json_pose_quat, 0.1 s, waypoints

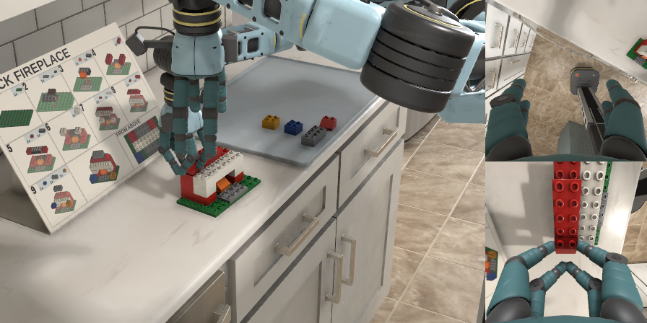R 544 -85 1001, -2 0 -100, -88 47 2, 25, tips 19 -20 130, 19 21 131, -19 5 131, -19 -5 131. L 452 291 1274, 0 0 -100, 0 -100 0, 112, tips 19 66 131, 19 -66 131, -19 -66 131, -19 66 131. Base. Camera 315 1206 1726, 8 -87 -48, -100 -8 -1
{"right": {"position": [0.544, -0.085, 1.001], "rotation": [0.007, 0.515, -0.857, -0.005], "gripper": 0.025, "thumb": [0.019, -0.020, 0.130], "index": [0.019, 0.021, 0.131], "middle": [-0.019, 0.005, 0.131], "ring": [-0.019, -0.005, 0.131]}, "left": {"position": [0.452, 0.291, 1.274], "rotation": [0.001, 1.000, 0.001, -0.001], "gripper": 0.112, "thumb": [0.019, 0.066, 0.131], "index": [0.019, -0.066, 0.131], "middle": [-0.019, -0.066, 0.131], "ring": [-0.019, 0.066, 0.131]}, "base": [0.000, 0.000, 0.000]}

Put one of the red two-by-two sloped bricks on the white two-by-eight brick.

{"right": {"position": [0.543, -0.088, 1.000], "rotation": [0.005, 0.513, -0.858, 0.000], "gripper": 0.010, "thumb": [0.019, 0.004, 0.119], "index": [0.019, -0.017, 0.109], "middle": [-0.019, -0.032, 0.101], "ring": [-0.019, 0.033, 0.102]}, "left": {"position": [0.453, 0.291, 1.274]}, "base": [0.000, 0.001, 0.000]}
